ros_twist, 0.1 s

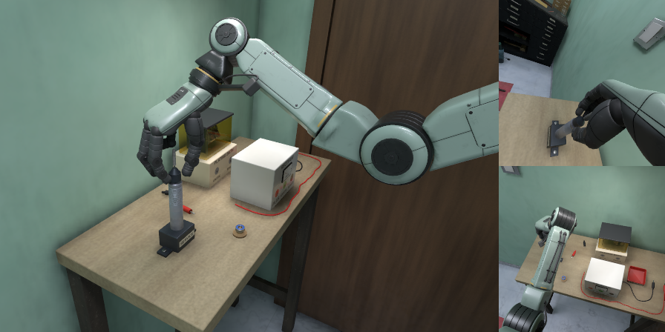R 767 113 172, 0 0 -100, 46 89 0, 25, tips 20 34 148, 30 78 149, 8 79 149, -13 50 75. Camera 359 542 484, 44 -77 -45, -85 -52 6

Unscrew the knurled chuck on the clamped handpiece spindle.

twist: {linear: {x: -0.003, y: 0.000, z: 0.002}, angular: {x: 0.01, y: 0.00, z: -1.46}}
gripper: {position: 0.024}
thumb: {thumb_x: 0.000, thumb_y: 0.000, thumb_z: 0.000}
index: {index_x: 0.000, index_y: 0.000, index_z: 0.000}
middle: {middle_x: 0.000, middle_y: 0.000, middle_z: 0.000}
ring: {ring_x: 0.000, ring_y: -0.012, ring_z: 0.023}
